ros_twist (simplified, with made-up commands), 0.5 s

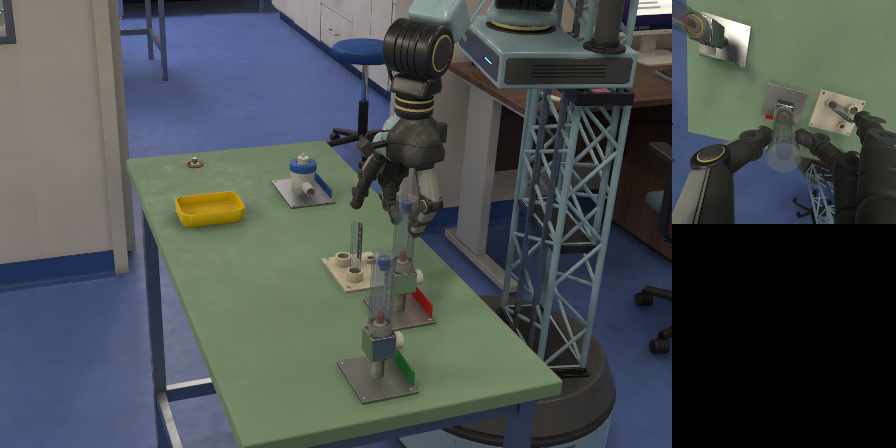R 464 722 178, 1 0 -100, 42 -91 0, 28, tips 0 -27 175, 30 99 175, 0 24 177, -30 102 174. Camera 759 2028 791, -12 -90 -43, -99 12 3

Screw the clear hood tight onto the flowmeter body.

twist: {linear: {x: -0.001, y: -0.001, z: 0.009}, angular: {x: 0.00, y: 0.00, z: -0.05}}
gripper: {position: 0.030}
thumb: {thumb_x: 0.000, thumb_y: -0.033, thumb_z: 0.011}
index: {index_x: 0.000, index_y: 0.000, index_z: 0.000}
middle: {middle_x: 0.000, middle_y: 0.046, middle_z: 0.019}
ring: {ring_x: 0.000, ring_y: -0.012, ring_z: 0.008}
